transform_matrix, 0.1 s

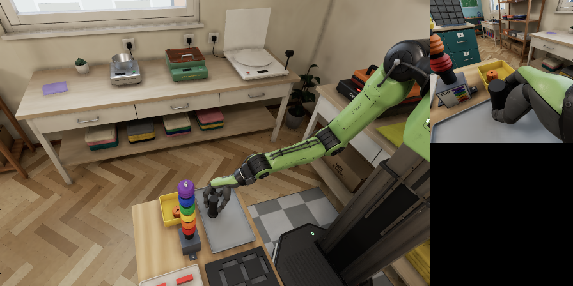R 565 -245 47, 43 38 -82, 66 -75 0, 27, tips 15 25 124, 24 67 125, 6 66 125, -10 40 66. Base. Camera 772 172 815, -31 -65 -69, -92 38 5
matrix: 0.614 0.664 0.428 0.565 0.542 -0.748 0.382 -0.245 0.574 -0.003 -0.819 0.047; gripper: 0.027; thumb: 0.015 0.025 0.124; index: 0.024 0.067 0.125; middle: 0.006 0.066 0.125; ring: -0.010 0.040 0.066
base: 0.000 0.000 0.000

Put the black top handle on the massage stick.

matrix: 0.614 0.664 0.428 0.565 0.542 -0.748 0.383 -0.245 0.574 -0.003 -0.819 0.048; gripper: 0.011; thumb: 0.015 0.035 0.122; index: 0.024 0.063 0.124; middle: 0.006 0.063 0.124; ring: -0.010 0.040 0.063
